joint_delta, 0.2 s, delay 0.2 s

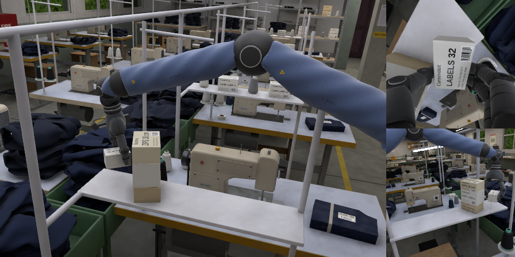R joints -54 138 -27 49 -21 72 -152, 676 -1012 96, -17 2 -99, -10 -99 0, 53, tips 0 -38 176, 15 38 178, -15 38 178. Torso joints 735. Camera 996 72 670, -45 -81 -38, -88 47 5

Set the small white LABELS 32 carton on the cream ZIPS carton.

R530523476467469576569485t500520495i500484497m500485497
